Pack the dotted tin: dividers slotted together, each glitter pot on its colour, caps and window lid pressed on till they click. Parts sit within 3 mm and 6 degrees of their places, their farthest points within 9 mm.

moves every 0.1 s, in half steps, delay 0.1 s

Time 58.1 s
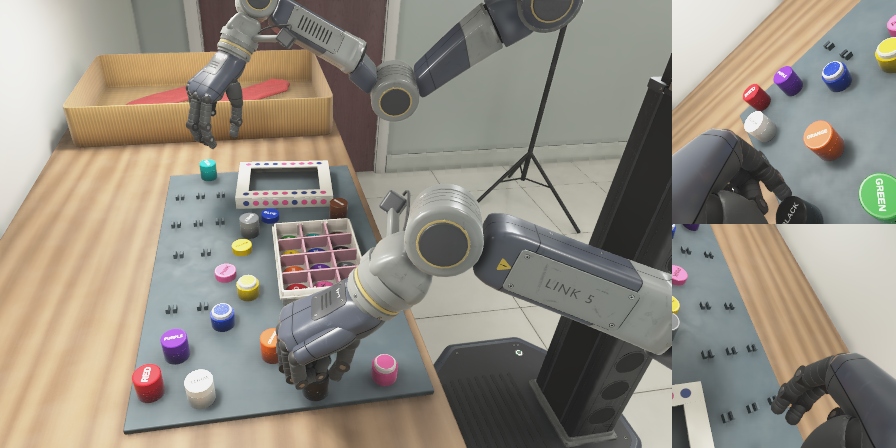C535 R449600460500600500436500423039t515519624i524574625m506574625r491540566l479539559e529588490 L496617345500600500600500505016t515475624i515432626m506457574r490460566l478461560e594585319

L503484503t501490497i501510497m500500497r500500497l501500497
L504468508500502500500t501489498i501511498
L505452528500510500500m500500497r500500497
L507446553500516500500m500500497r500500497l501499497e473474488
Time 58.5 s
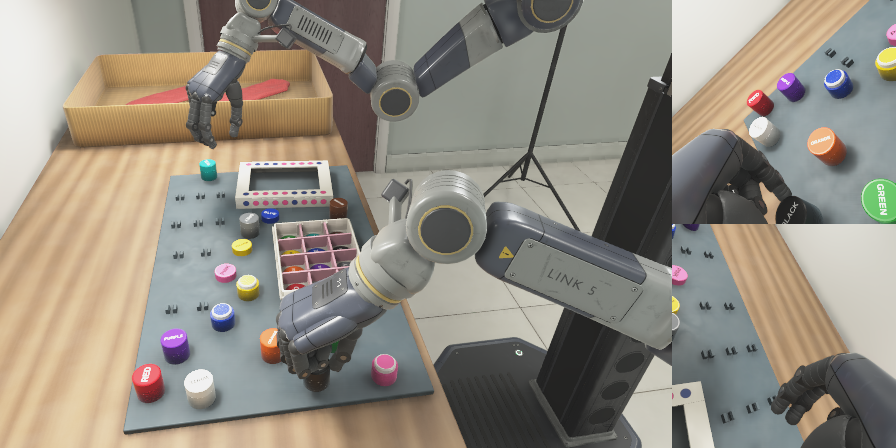C535 R449600460500600500436500423039t515519624i524574625m506574625r491540566l479539559e529588490 L497612346500600500600500503014t515474624i515433625m506457571r490460563l479461557e593584318

L511460577500522500500m500500497e470478493
L513478597500528500500m500500497r500500497e466490503
L513490605500530500500i502510497m500500497r500500497l500500498e463498510
L513496605500530500500e459500515
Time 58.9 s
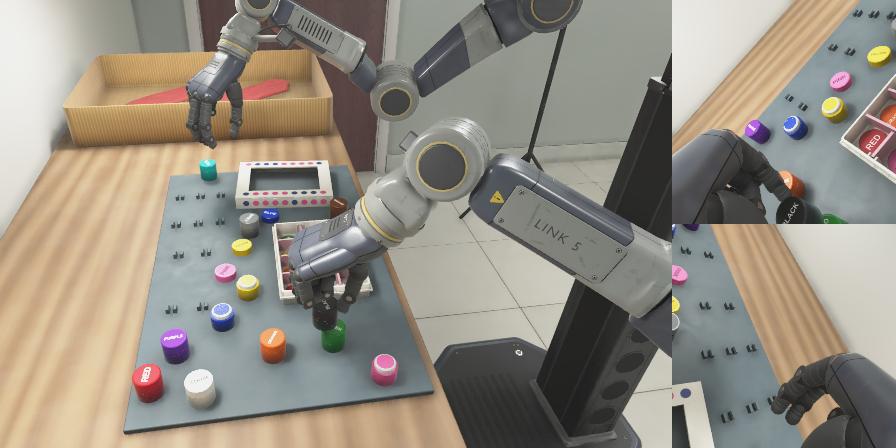C535 R449600460500600500436500423039t515519624i524574625m506574625r491540566l479539559e529589490 L499605364500600500599500485014t515474624i515433625m506457568r490460560l479460554e587580317

L515498604500532500500m500500497r500499497l500500498e455500517
L515500604500532500500e452498520
L513500605502530501500e448496524
L513500602502530501500m500499498r499499499l500499499e446496527
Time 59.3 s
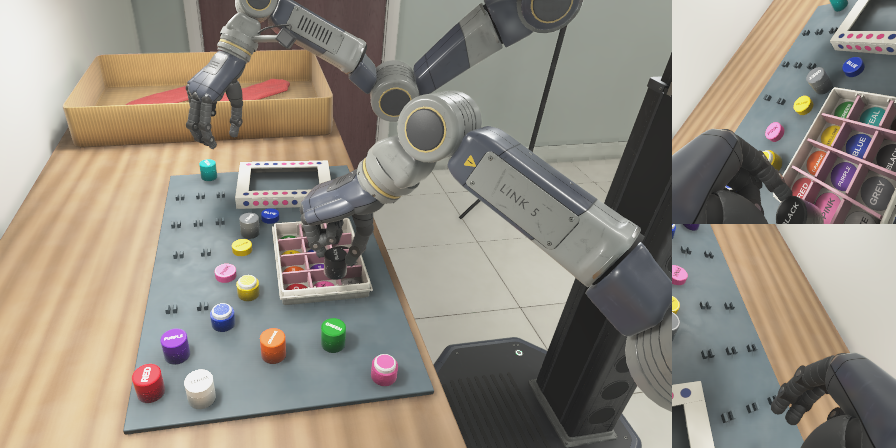C535 R449600460500600500436500423039t515519624i524574625m506574625r491540566l479539559e529589490 L502605386500600499593500462014t515474624i516433625m506457564r491459557l479460552e577579321

L514500595500528500500e447498529
L511502583500524500500e454498530
L506506558502516501500r500498499l500499499e471500522
L506510534502510501500
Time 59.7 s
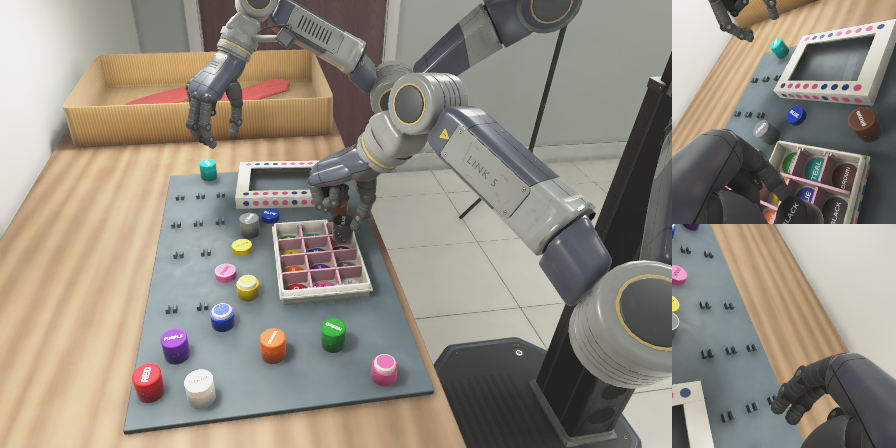C535 R449600461500600500436500423039t515519624i524574625m506574625r491540566l479539559e529589490 L504605406500600499583500445015t515474624i516433625m506456563r490459557l478459551e566578327

L504506514
hold
hold
hold
hold
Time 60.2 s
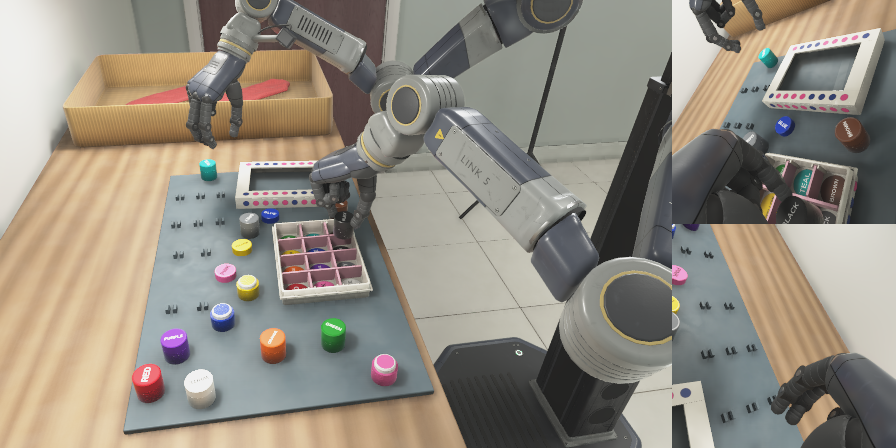C535 R449600460500600500436500423039t515519624i524574625m506574625r491540566l479539559e529589490 L504607409499600500582500442015t515474624i516433625m506456563r490457556l478458551e564579329

L502512501
L502526501
L503534500
L501532498t501492498i501507498
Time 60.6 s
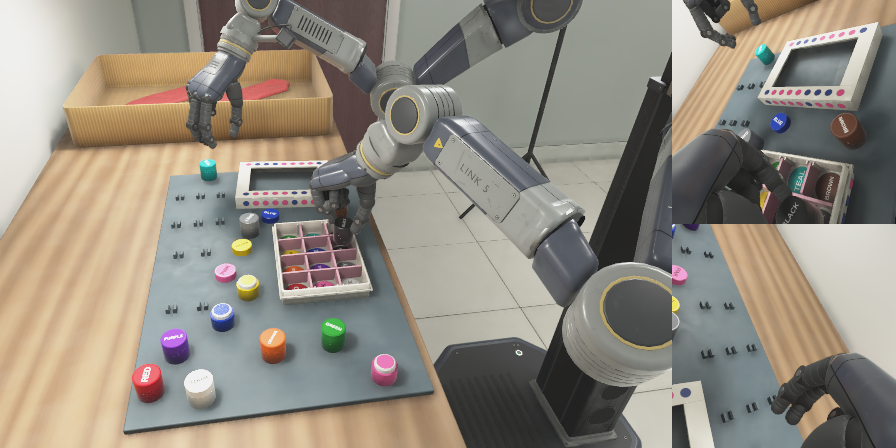C535 R449600461500600500436500423039t515519624i524574625m506574625r491540566l479539559e529589490 L504610409500600500582500443015t515474624i516433625m506456563r490457556l478458551e565580330

L502524501t500497500i500502500
L502512501500500500500t500501500i500499500
Lt500502500i500498500
L503500500t500504500i500497500
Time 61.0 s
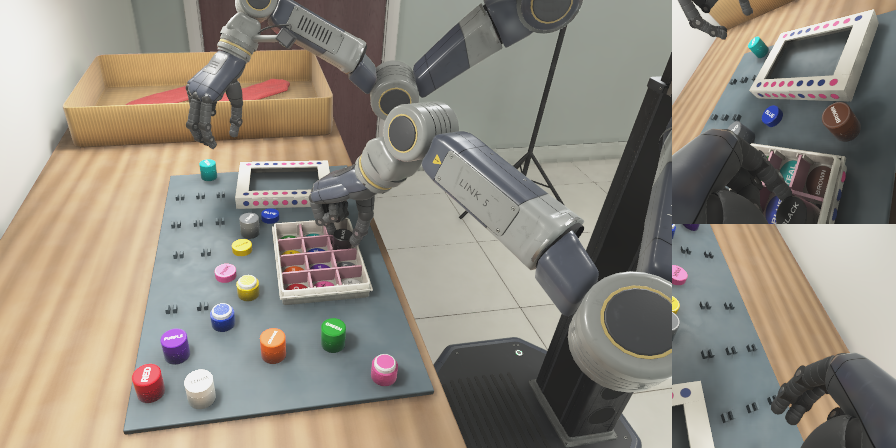C535 R449600461500600500436500423039t515519624i524574625m506574625r491540566l479539559e529589490 L504615409500600500582500442017t515475625i516431625m506456563r490457556l478458551e567583330

Lt500504500i500496500
Lt500504500m500501505r500502504l500502504
Lt500503500i500497500m500502507r500501504l500501503
L500496500m500502508r500502507l501502506
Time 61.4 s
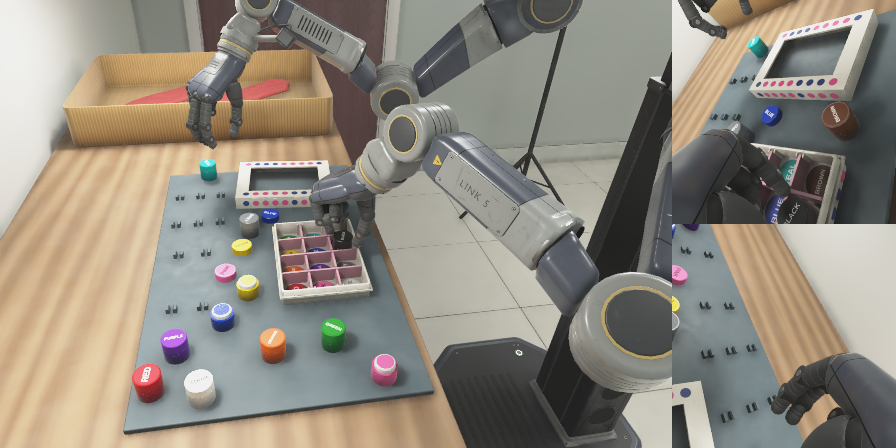C535 R449600461500600500436500423039t515519624i524574625m506574625r491540566l479539559e529589490 L504615409500600500582500442022t515479624i516427625m506456565r490458558l478459552e568583330

L499486502m500500506
L492476504m500499504r500500504l500500503
L471470510m500499503r500500502l500500502
L446472517r500500502l500500502e449468520
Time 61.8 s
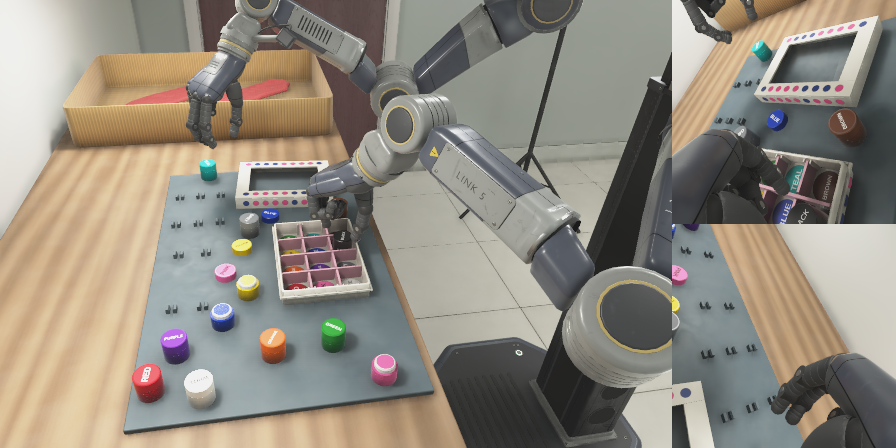C535 R449600460500600500436500423039t515519624i524574625m506574625r491540566l479539559e529589490 L502612410500600500582500442024t515480624i516426625m506457573r490459564l478460557e566582330

L427484525e442466532
L414494527500500500500r500500502
L410498529
L410500529
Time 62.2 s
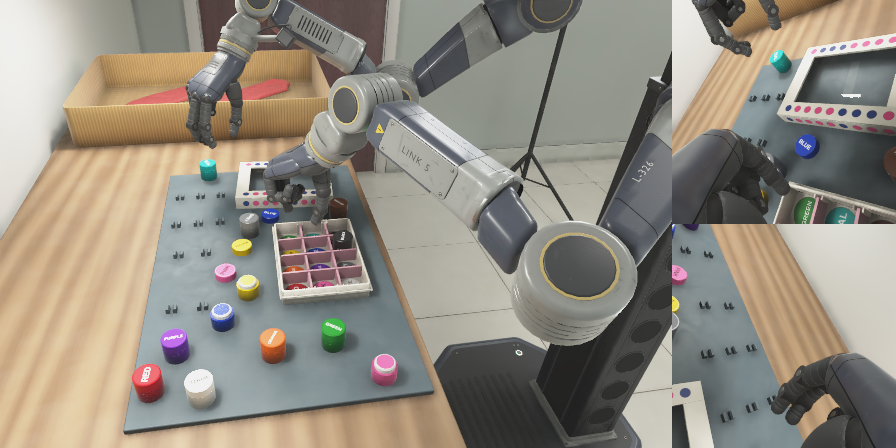C535 R449600461500600500436500423039t515519624i524574625m506574625r491540566l479539559e529588490 L486609415501600500582499442024t515480624i516426625m506457574r490459566l478461559e554575337

L420502527
L432504521
L452508514r500501500e475484533
L472510508
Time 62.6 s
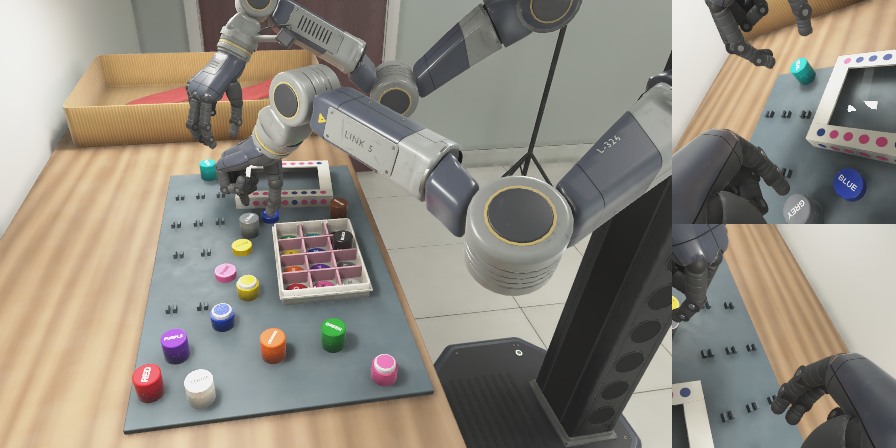C535 R449600461500600500436500423039t515519624i524574625m506574625r491540566l479539559e529589490 L469610421501600500582499442024t515480624i516426625m506457574r490459566l478461559e544571349

hold
L500500500
hold
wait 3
L503500497
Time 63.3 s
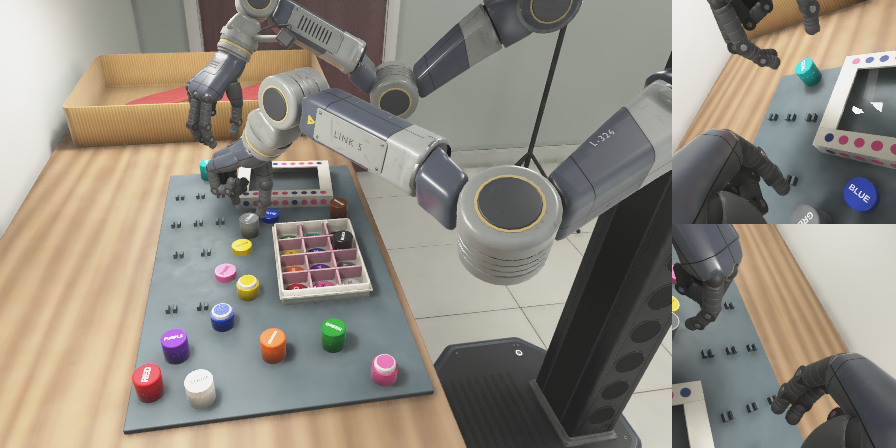C535 R449600461500600500436500423039t515519624i524574625m506574625r491540566l479539559e529589490 L466611421500600500582500442024t515480624i516426625m506457574r490460566l478461559e543570351

hold
hold
L503498500
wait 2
L503510500
L503520500
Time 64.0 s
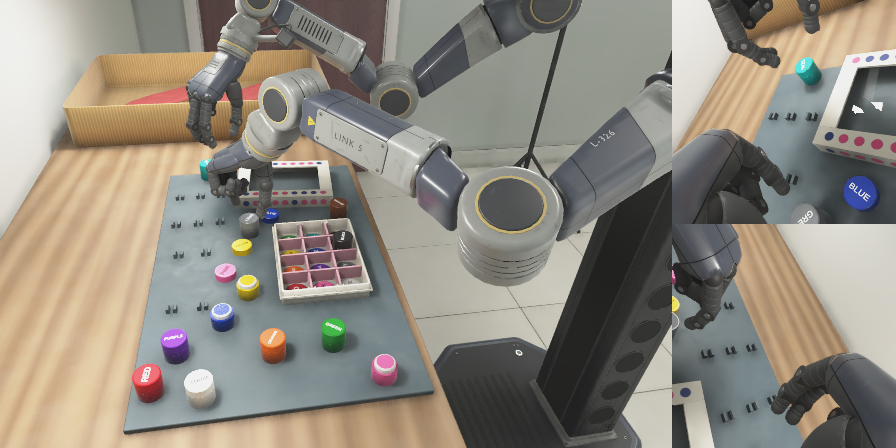C535 R449600461500600500436500423039t515519624i524574625m506574625r491540566l479539559e529589490 L466611421500600500582500442024t515480624i516426625m506457574r490460566l478461559e543570351

L503524500
L501520498500498500500t500496500i499504500
L503514500t500495500
L503506500500500500500t500495500i499505500
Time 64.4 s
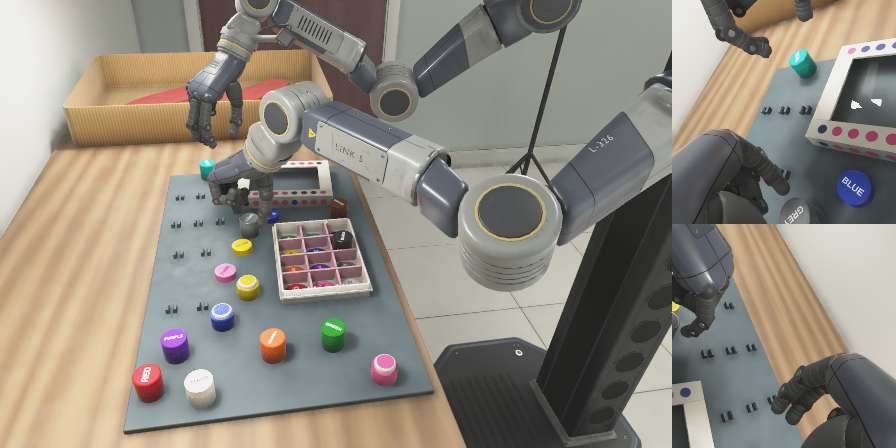C535 R449600461500600500436500423039t515519624i524574625m506574625r491540566l479539559e529589490 L466616421500600500582500443023t515480624i515427625m506457574r490460566l478461559e543572352

Lt500495500i500505500
Lt500496500i500505500
Lt500496500i500506500
Lt500497499i501504499
L503496500t501493498i502508498m500500498r500499498l500500499
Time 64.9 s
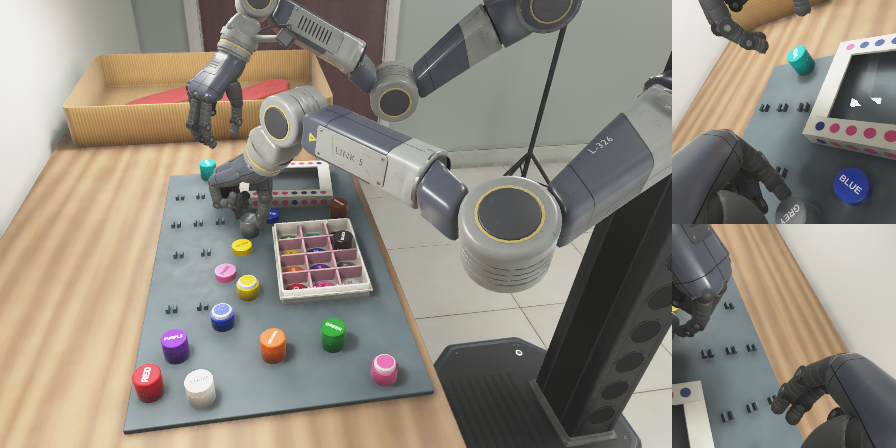C535 R449600461500600500436500423039t515519624i524574625m506574625r491540566l479539559e529589490 L466617421500600500582500443015t515474625i515432626m506457574r490460566l478461559e544573352

L504482498t501489497i502511497m500500497r500500497l501500497
L509466495t501488497m500500497
L530452483t501488497i501511497m500500497r500500497
L554446473m500500497r500500497l501500498
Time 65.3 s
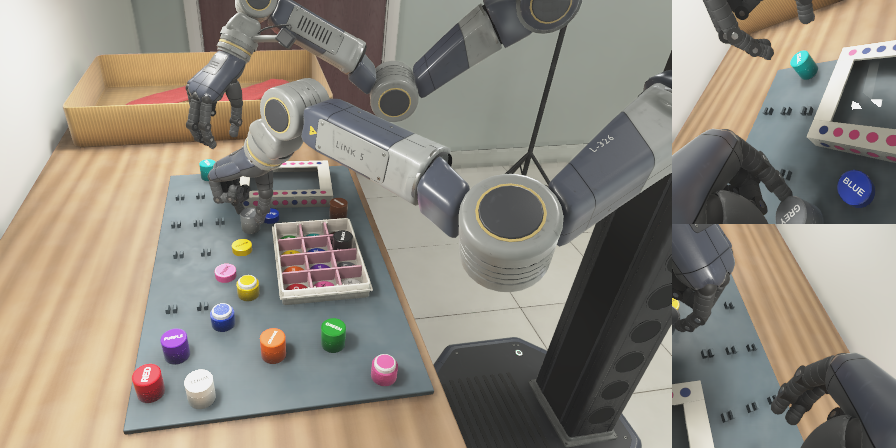C535 R449600461500600500436500423039t515519624i524574625m506574625r491540566l479539559e529589490 L467613421500600500582500443014t515474624i515433625m507457571r490460564l479461557e544572351

L577458458m500500497l500500498e537502440
L592478449m500500497r500500497l500500498e552510432
L598494446e564520433
L596500448m500500497r500500497l500499498
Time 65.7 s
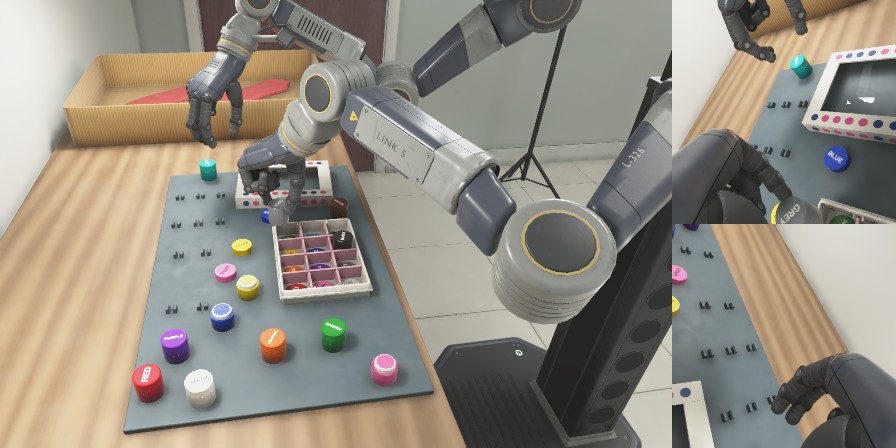C535 R449600461500600499436500423039t515519624i524574625m506574625r491540566l479539559e529589490 L482605412499600500582500443014t515474624i515433625m507457568r490460561l479460554e552572338

L594502451
L584504456m500500497r500499498l500499498
L560508469
L537512481
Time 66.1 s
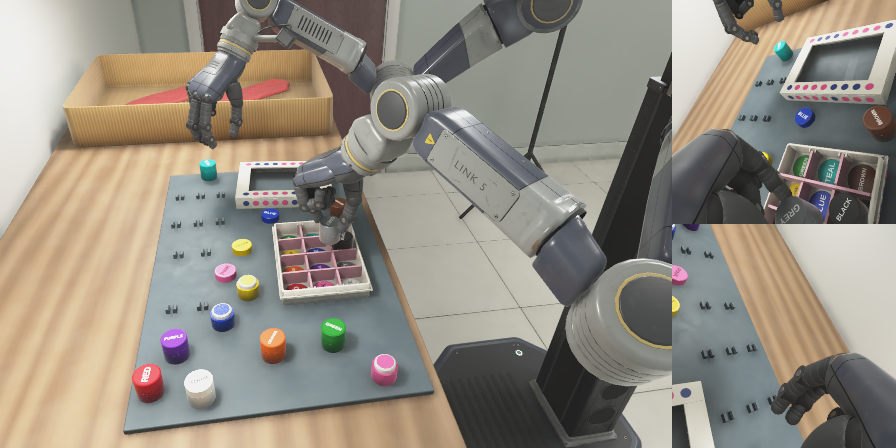C535 R449600460500600500436500423039t515519624i524574625m506574625r491540566l479539559e529589490 L501605402499600500582501443014t515474624i515433625m507456565r490460558l479459552e567578327

L519508493m500499499r499499499l500499499
hold
hold
Lr500499499
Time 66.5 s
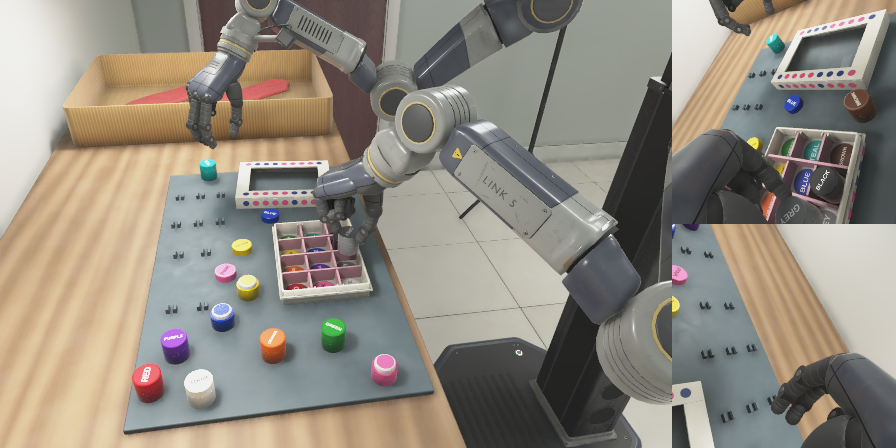C535 R449600460500600500436500423039t515519624i524574625m506574625r491540566l479539559e529589490 L506607399500600500582500443014t515474624i515433625m507456563r490459557l478458551e572581325

L502502501
L500514500e503500500
L500526500
L501532498
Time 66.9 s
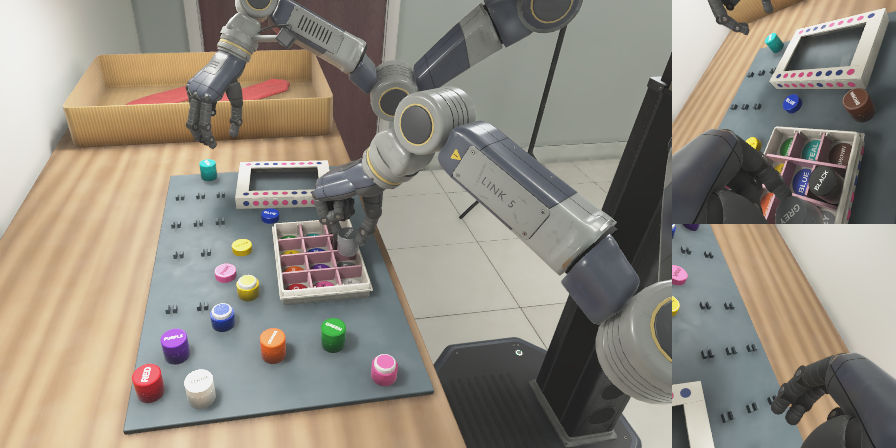C535 R449600460500600500436500423039t515519624i524574625m506574625r491540566l479539559e529588490 L506608399500600500582500443014t515474624i515433625m507456563r490458556l478458551e573581325

L503532500t501491498i501509498r500499500
L503522500t500497499i500503499
L502512501t500501500i500499500r500501500
Lt500502500i500498500r500501500
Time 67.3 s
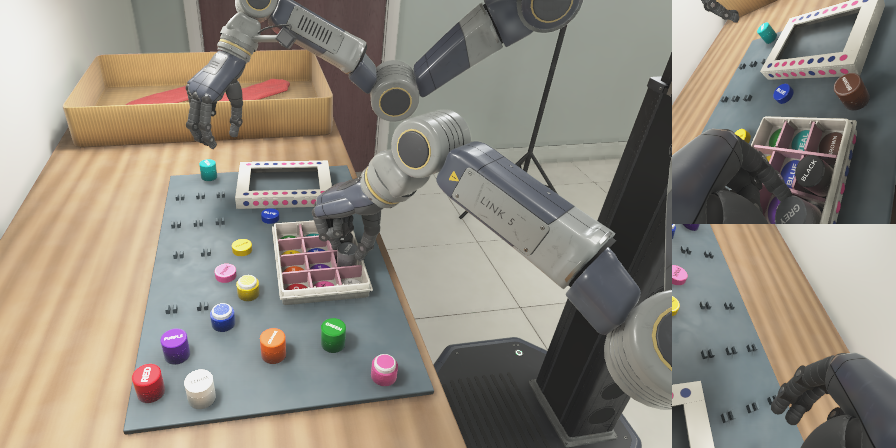C535 R449600460500600500436500423039t515519624i524574625m506574625r491540566l479539559e529588490 L506614399500600500582500443015t515474624i515433625m507456563r490457556l478458551e575584326

L502500501t500503500i500497500
Lt500504500i500496500
Lt500504500i500496500m500501505r500500503l500502504
Li500497500m500500506r500501504l500501503
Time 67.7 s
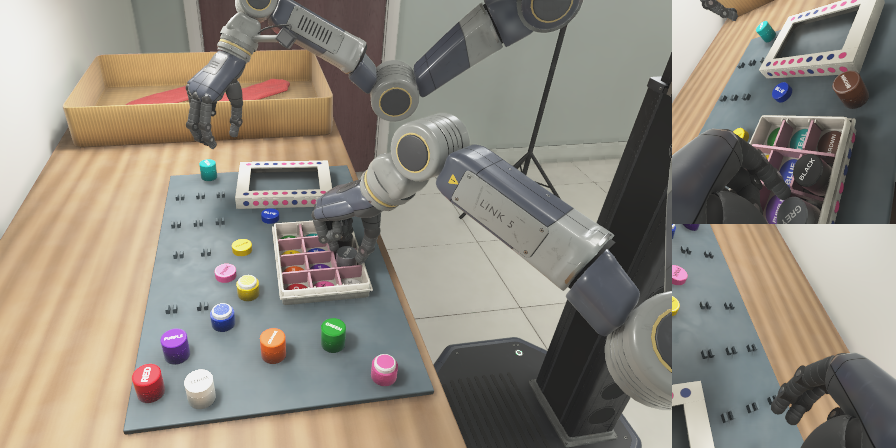C535 R449600460500600500436500423039t515519624i524574625m506574625r491540566l479539559e529588490 L506615399500600500582500443020t515477624i515429625m507456563r490458556l478458551e575584326

L503496500t500502500m500499507r500501507l501502506
L501484496m500500506
L500472484m500501505r500500504l500500503
L496470455r500500502l500500502
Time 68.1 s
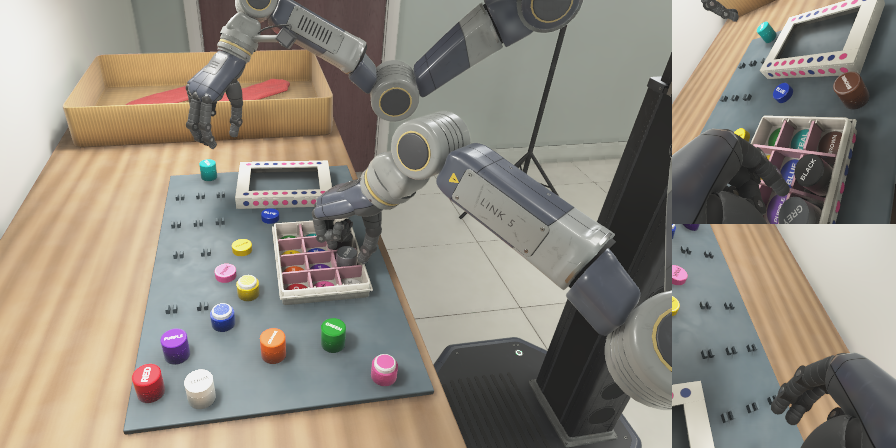C535 R449600460500600500436500423039t515519624i524574625m506574625r491540566l479539559e529588490 L506614399500600500582500443024t515480624i515426625m507456570r490460563l479461557e575584326

L493476424r500500502l500500502
L490486403e543484468
L489494394e544486472
L490500397m500500501r500500501e542492481
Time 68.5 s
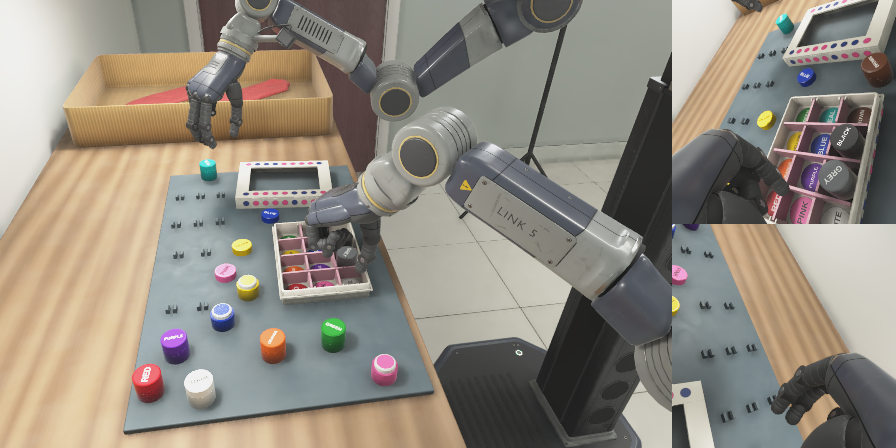C535 R449600461500600500436500423039t515519624i524574625m506574625r491540566l479539559e529589490 L504609384500600500582500443024t515480624i515426625m507457573r490459565l479461559e581581320

L491504409e533496489
L494508435e521498494
L497510461
L499506483
